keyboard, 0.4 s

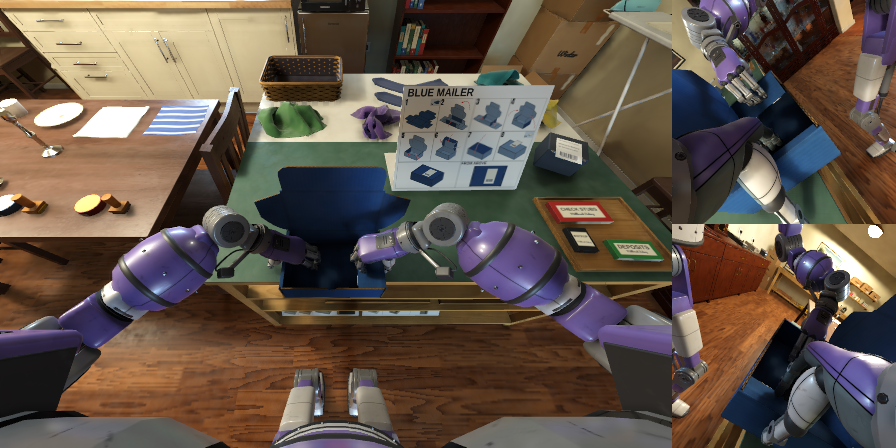R 77 526 210, -10 100 0, -99 -10 3, 37, tips 15 1 125, 21 52 124, 4 54 124, -13 51 121. L -112 560 230, -4 100 8, -100 -4 -1, 96, tips 15 13 123, 21 -106 124, 4 -107 125, -12 -107 121. Base. Head 0 57. Camera 578, 0 84 54, 100 0 0

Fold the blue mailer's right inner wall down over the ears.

R> d6 f11 l2 x5 middle -1 -1 0
